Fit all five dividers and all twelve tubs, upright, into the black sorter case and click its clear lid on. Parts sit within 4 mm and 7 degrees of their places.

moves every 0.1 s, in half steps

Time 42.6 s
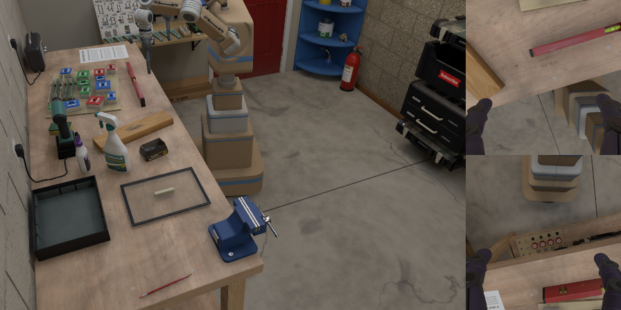C539 R409717799500600500514500401126t500426646i500574647e435643850 L399715693500600500486500599126t500575646i500426647e454648699

R503498503t500501500i500499500 L503498503
R513498528t500512500i500488500
R526500567
R529500572t500510499i500490499
R516500542t500507499i500490499
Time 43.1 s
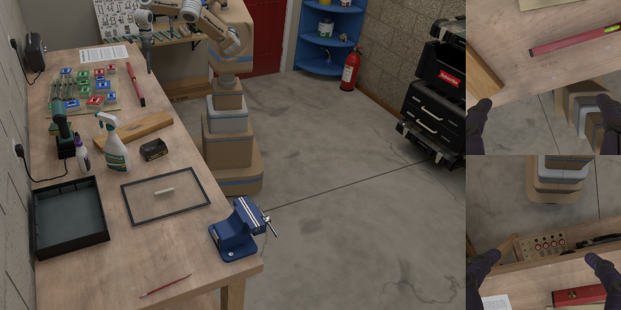C539 R413718809500600500514500401105t500439646i500560647e434642861 L399715694500600500486500599126t500575646i500426647e454648699

Rt500506500i500489500
Rt500505500i500488500
Rt500506500i500488500
Rt500507500i500488500
R505498504t500508500i500488500
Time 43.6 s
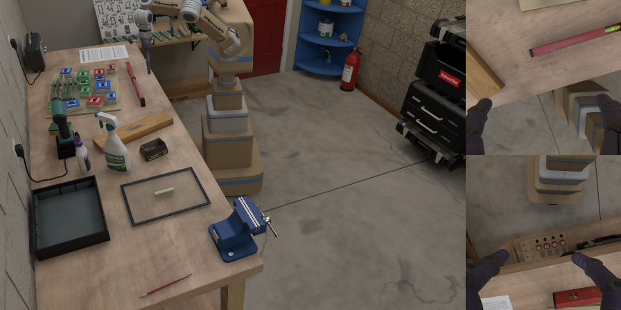C539 R413718809500600500514500401076t500449646i500542647e434642862 L399715693500600500486500599126t500575646i500426647e454648699

R506496507t500508500i500488500
Rt500508500i500488500
Rt500508500i500488500
Rt500509500i500488500
Rt500512500i500488500
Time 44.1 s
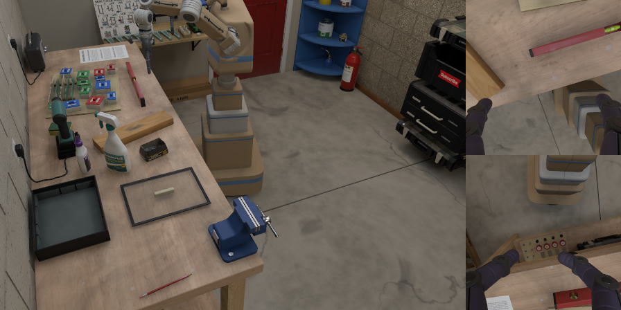C539 R413717810500600500514500401045t500463646i500524647e434642862 L399715693500600500486500599126t500575646i500426647e454648699

Rt500512500i500490500
Rt500512500i500495500
Rt500512500i500496500
Rt500506500i500498500
R503498503t500505498i500488496
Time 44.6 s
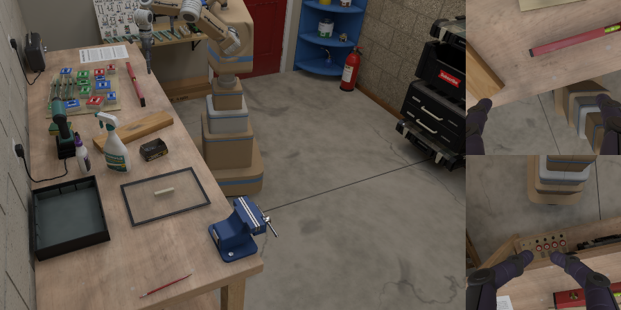C539 R413717810500600500514500401020t500479646i500516647e434642862 L399715693500600500486500599126t500575646i500426647e454648699

R505500504497498497500t500505500i500499500
R506502507495496492500t500507498i500492497
R507504509490494486500t500512496i500485493
R510506512488492481500t500500501i500504501
R512508515483490477500e463536542
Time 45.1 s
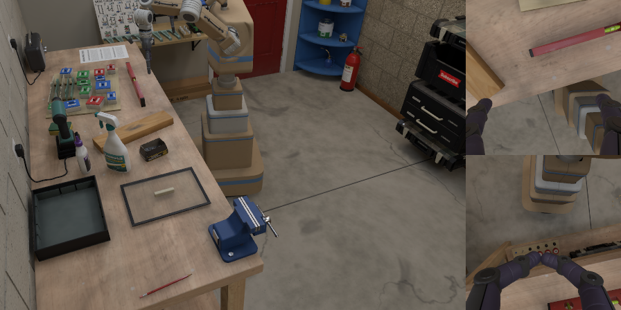C539 R415719811511599494518492402004t500487645i500507644e431644867 L399715693500600500486500599126t500575646i500426647e454648699

R515508518477488470500e457550554
R513510524472488466500e456560563
R512512530468488465500i500502501e459568570
R512514536463488463500e464580581
R511516545458490463500e472590588
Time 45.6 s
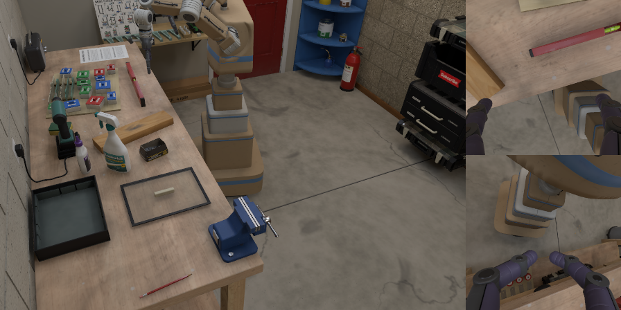C539 R418722817542586471521460411015t500484646i500515647e420660884 L399715693500600500486500599126t500575646i500426647e454648699

R509516552454494464500e485598593
R509518563449498464500e500606598
R509524574444502467500e520610601
R510526583444508473500e540608600
R513530592444514477500e559600594
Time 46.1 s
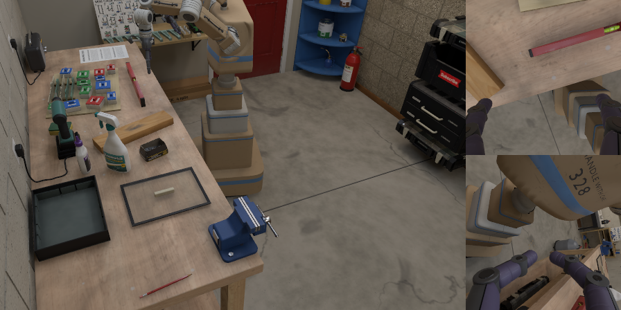C539 R420727834560550437503420440015t500484646i500515647e423687911 L399715694500600500486500599126t500575646i500426647e454648699

R519532601447522483500e584586590
R524532609453530489500e603568585
R533528614460534494500e612544573
R543526620467538498500e624520563
R553518617475540506500e627496549
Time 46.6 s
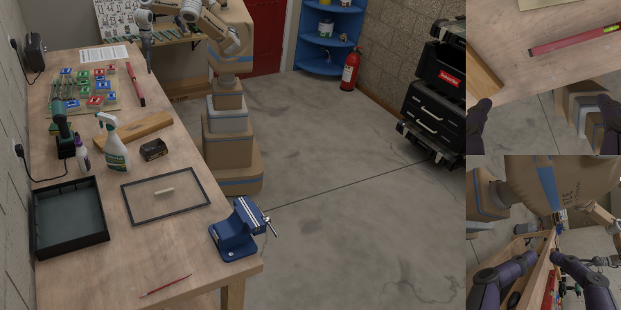C539 R426734863540517410485404476015t500484646i500515647e451702933 L399715694500600500486500599126t500575646i500426647e454648699

R561508618486544510500e631474537
R567496618496544511500e620446521
R563490613503544503500e594428505
R551490610503548491500e562426495
R535494613504554482500e534434489
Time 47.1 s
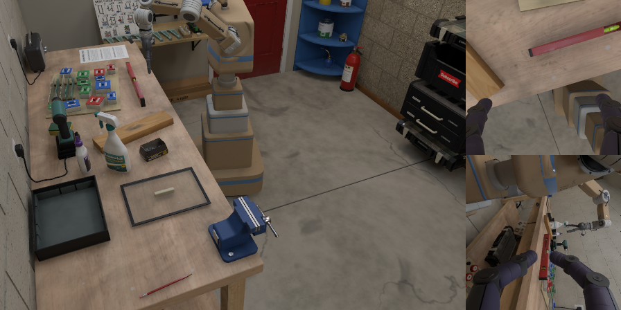C539 R439733894498515401478403486015t500484646i500515647e480688938 L399715694500600500486500599126t500575646i500426647e454648699

R529496617508558479500e511442487
R530494622517556483500e499442485
R540492630534548489500e494440483
R571500650568526500500e494430475
R605510662600492507500e500430470
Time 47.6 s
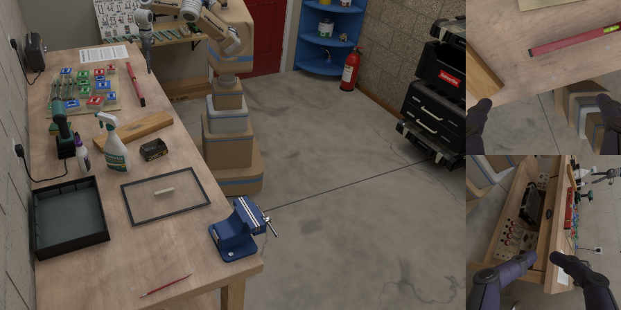C539 R450734930464549420465414463015t500484646i500515647e481671933 L399715694500600500486500599126t500575646i500426647e454648699

R614512661607466503500e507438470
R602500657601458497500e512448473
R587486651593462491500e512458474
R573470638581468489500e511466476
R563458625570472489500e510468478
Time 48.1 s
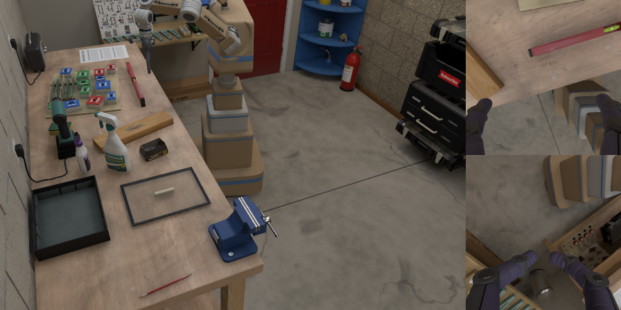C539 R472732970485595471488470406015t500484646i500515647e483659926 L399715694500600500486500599126t500575646i500426647e453649699

R548454603558478492500
R536458581546484491500
R525468558534488493500
R515482533520494497500
R506492513509498499500
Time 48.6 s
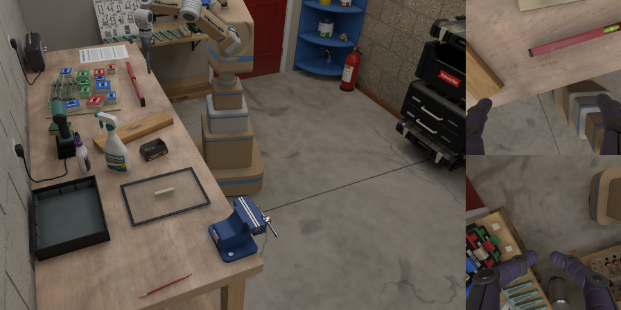C539 R479724986491600500499499400015t500484646i500515647e485654923 L399715694500600500486500599126t500575646i500426647e453648699

R504496501
hold
hold
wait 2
R502498494
R503498492
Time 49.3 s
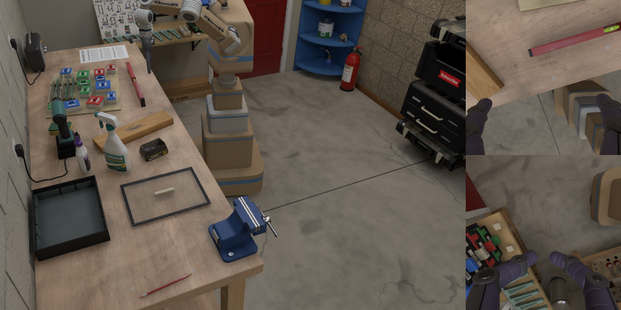C539 R479724986491600500499500400015t500484646i500515647e485654923 L399715694500600500486500599126t500575646i500426647e453648699

hold
hold
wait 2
B500499503
B501499509
B502498516
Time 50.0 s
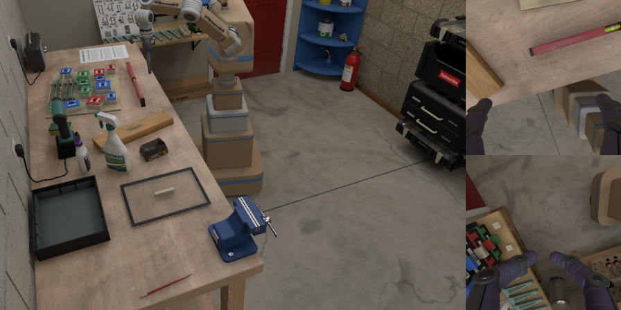C539 R477724986491600500500500400015t500484646i500515647e484653923 L400715693500600500485500599126t500575646i500426647e454648699

B503497522
B504495528
B505494534
B506494541
B507493547
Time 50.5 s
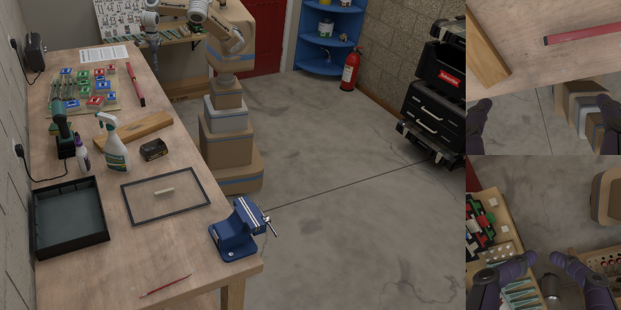C539 R454724985491600499510500401015t500484646i500515647e468653923 L409715686500600500475500597126t500575646i500426647e462648697

B508492552
B508491556
B509491562
B510490565
B510489569
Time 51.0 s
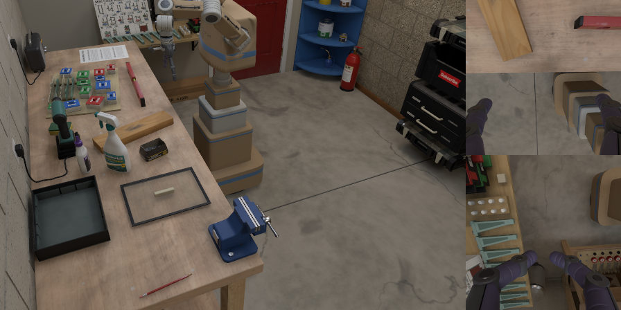C539 R411724976492600497531500405015t500484646i500515647e438653918 L428715674500600500456500590126t500575646i500426647e479648696

B511489575
B511488579
B512488580
B513487585
B513487586
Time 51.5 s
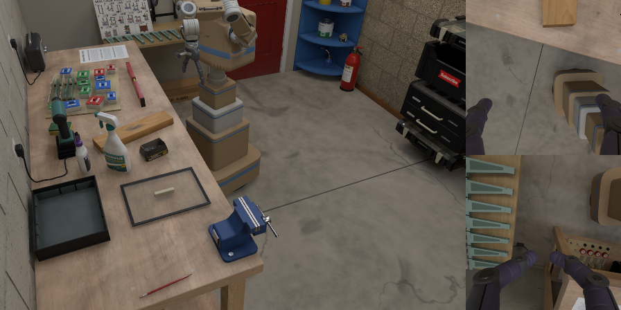C539 R358724950493600495556500417015t500484646i500515647e399653902 L458715665500600500432500574126t500575646i500426647e500648700

B513487588
B513487590
B513487589
B514486591
B514486591
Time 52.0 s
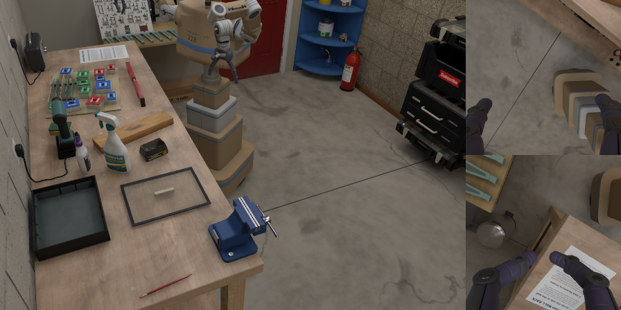C539 R308724904495600493579500439015t500484646i500515647e363653871 L494715665500600500412500548126t500575646i500426647e523648712

B513487589
B513487590
B513487589
B513487586
B513487585
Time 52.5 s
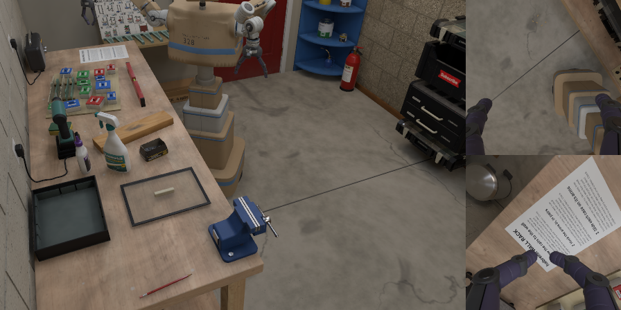C539 R276724846497600492594500467015t500484646i500515647e339653832 L527715676500600500402500519126t500575646i500426647e540648729

B512488582
B512488578
B511489576
B510489571
B510490566
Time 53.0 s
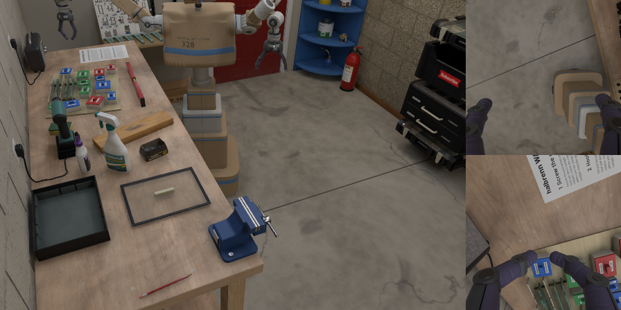C539 R264724789500600492600500494015t500484646i500515647e328653792 L552715694500600500400500491126t500575646i500426647e550648749

B510490563
B508492556
B507492552
B507493547
B506493541
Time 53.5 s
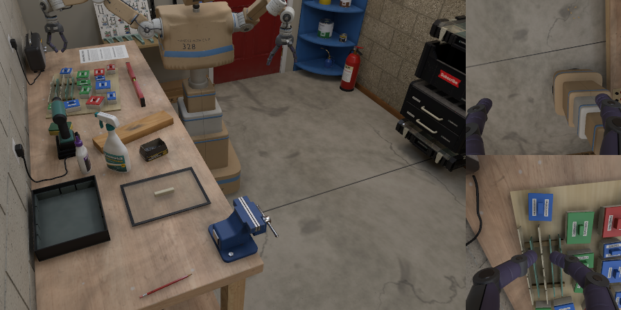C539 R266724746501600491599500514015t500484646i500515647e328653763 L567715711500600500404500472126t500575646i500426647e554648764

B505495535
B504496528
B503496523
B502497516
B501499510
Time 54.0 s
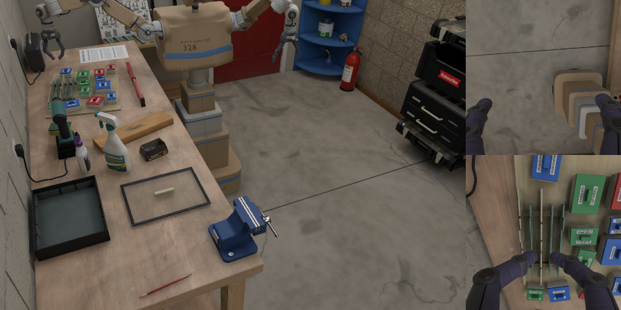C539 R269724726502600492597500523015t500484646i500515647e329653748 L572715720500600500407500462126t500575646i500426647e554648772

hold
hold
hold
hold
R501494503 L501496503
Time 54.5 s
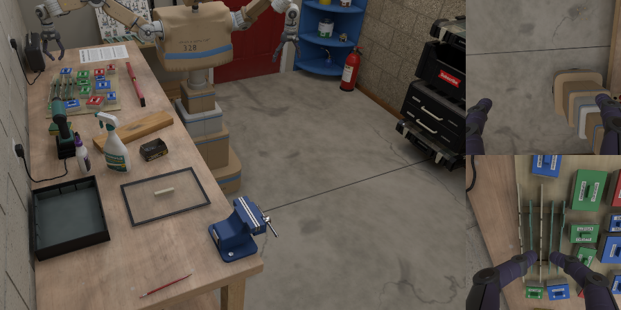C539 R270724725502600492597500524015t500484646i500515647e330653747 L573715721500600500408500462126t500575646i500426647e554648772

R501482503e502484501 L501484503e496484501
R501466503e501466503 L501466504e495466502
R501452504e501452503 L501452504e494454500
R501452504e502452501 L501452503e495456496
R501458503e502456501 L501460503e498460495
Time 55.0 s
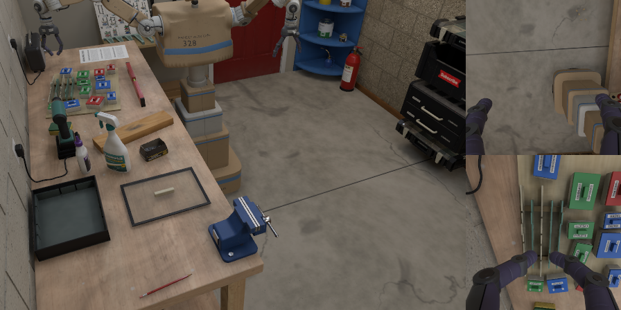C539 R270716725502600491597500524015t500484646i500515647e330645748 L573707721500600500408500462126t500575646i500426647e553640772

R502474501e500472500 L501476503e501476496
hold
hold
hold
hold
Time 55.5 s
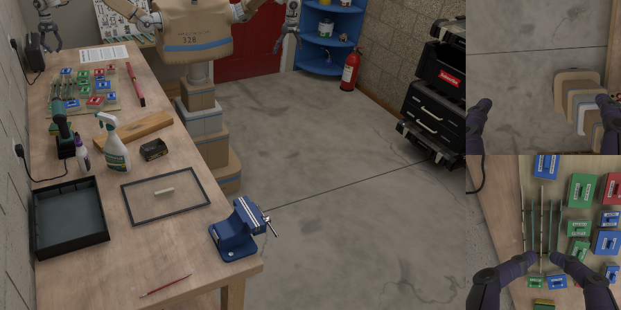C539 R270713725502600492597500524015t500484646i500515647e330641748 L573704721500600500408500462126t500575646i500426647e553637772

hold
R494506500
R485520494
R473538486 L501498503
R463550480500498500500
R454564475
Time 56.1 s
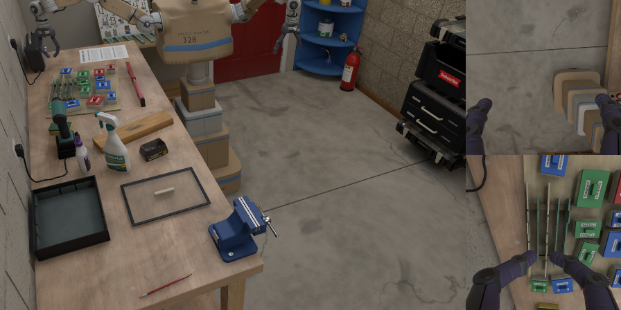C539 R265721722503600492597499524015t500484646i500515647e325649744 L573704721500600500408500462126t500575646i500426647e553637772

R450576473499498502500
R463582480
R480584491
R492582497
R497574501
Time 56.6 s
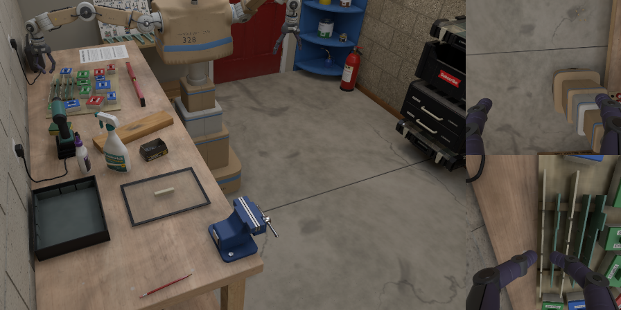C539 R257742717503600492597499525015t500484646i500515647e318668739 L573704721500600500408500462126t500575646i500426647e553637772

R501558503
R501538503
R501518503
hold
hold
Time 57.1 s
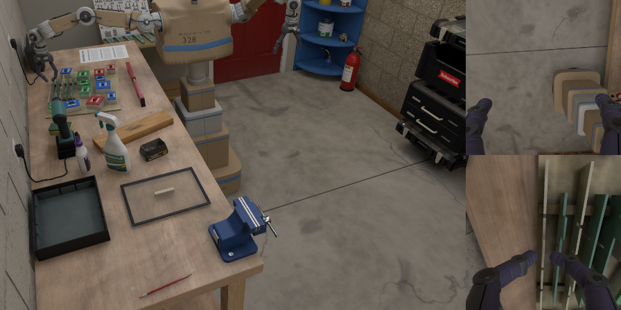C539 R257751717502600491597500525015t500484646i500515647e317673739 L573704721500600500408500462126t500575646i500426647e553637772

hold
hold
hold
R502496501
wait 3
R501512503
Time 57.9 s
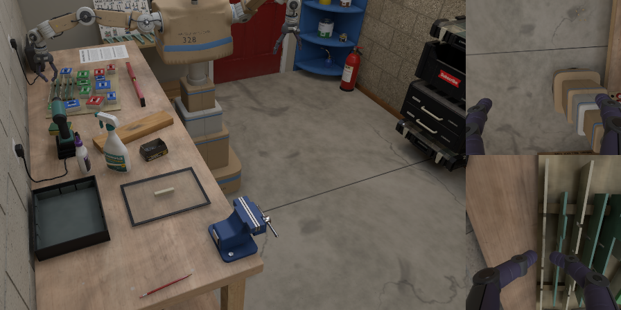C539 R257751717502600491597500525015t500484646i500515647e317673739 L573704721500600500408500462126t500575646i500426647e553637772

R502526501500498500500
R503528499
R502520501
R501510503
hold
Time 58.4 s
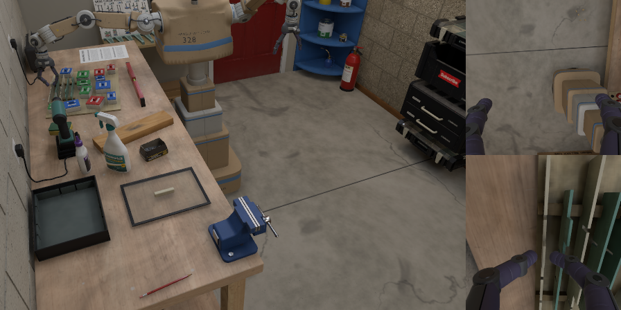C539 R257757716502600492597500526015t500484646i500515647e316677738 L573704721500600500408500462126t500575646i500426647e553637772

hold
hold
Rt500505500i500495500
hold
Rt500505500i500494500
Rt500505500i500494500
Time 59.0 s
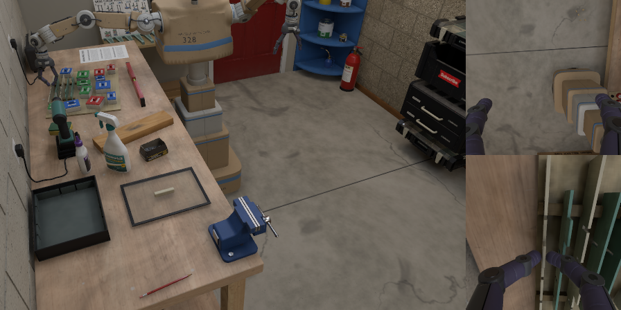C539 R257757716502600492597500526004t500490646i500510647e316677738 L573704721500600500408500462126t500575646i500426647e553637772

Rt500505500i500494500
Rt500503500i500499500
Rt500508496i500487493
Rt500516491i500474485
Rt500522486i500466477
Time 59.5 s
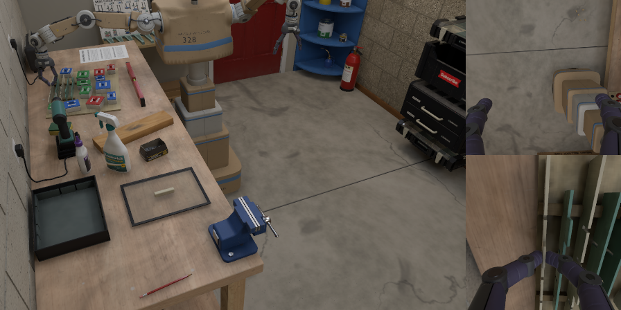C539 R257757716502600492597500526000t500493646i500508646e316677738 L573704721500600500408500462126t500575646i500426647e553637772

Rt500521487i500468479
R503488503t500521488i500467479
R503474503
R501450504
R501428503
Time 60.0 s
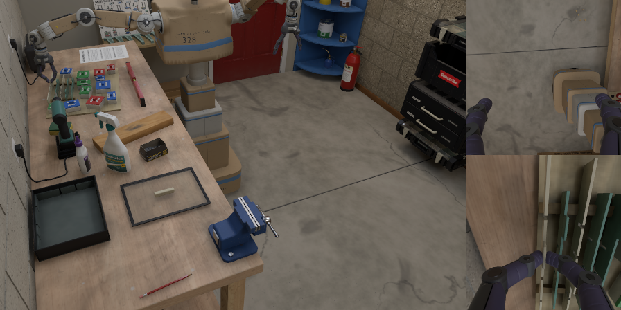C539 R257751716502600492597500526000t500493645i500507646e316674738 L573704721500600500408500462126t500575646i500426647e553637772

R501404503
R503384503
R506376502
R511382500
R524396492499498497500
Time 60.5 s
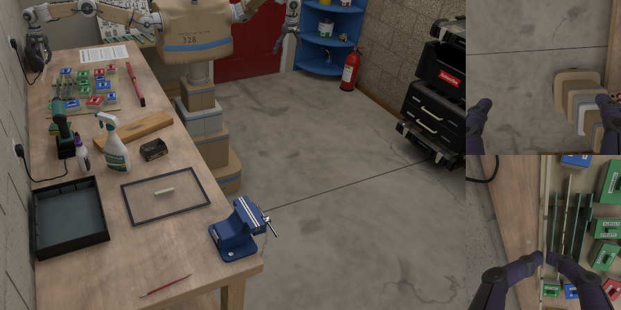C539 R258723716502600492597500526000t500493645i500507646e321661737 L573704721500600500408500462126t500575646i500426647e553637772

R544402480499496496500
R562402471502494494500
R572400467502494494500
R569406468500494494500
R562418471500494494500
